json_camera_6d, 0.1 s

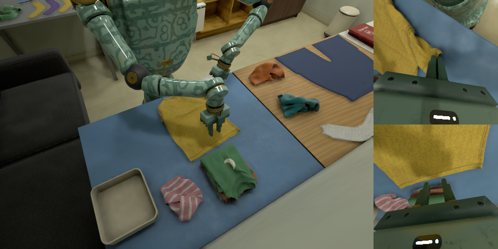R 120 29 787, 10 72 69, 86 -41 30, 30. L 139 -201 1003, -34 73 59, 65 -26 71, 2. Base. Camera 746, 2 -56 -83
{"right": {"position": [0.120, 0.029, 0.787], "rotation": [-0.498, -0.564, 0.658, 0.861, -0.409, 0.300], "gripper": 0.030}, "left": {"position": [0.139, -0.201, 1.003], "rotation": [-0.674, -0.628, 0.390, 0.655, -0.263, 0.709], "gripper": 0.002}, "base": [0.000, 0.000, 0.000]}

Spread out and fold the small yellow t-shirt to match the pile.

{"right": {"position": [0.120, 0.029, 0.786], "rotation": [-0.499, -0.564, 0.659, 0.861, -0.410, 0.301], "gripper": 0.030}, "left": {"position": [0.138, -0.200, 1.003], "rotation": [-0.674, -0.627, 0.390, 0.655, -0.263, 0.709], "gripper": 0.004}, "base": [0.000, 0.000, 0.000]}
